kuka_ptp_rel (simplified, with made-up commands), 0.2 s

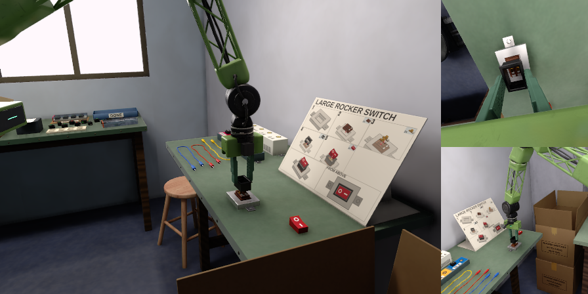R joints 4 58 101 -1 21 73, 875 -58 63, 0 0 -100, 97 23 0, 37. Torso joints 816. Base. Camera 717 -850 422, 12 95 -30, 99 -13 -2

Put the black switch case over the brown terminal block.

PTP_REL {A1 -0.04, A2 0.04, A3 -0.03, A4 -0.01, A5 -0.01, A6 0.31}
GRIP(0.0)
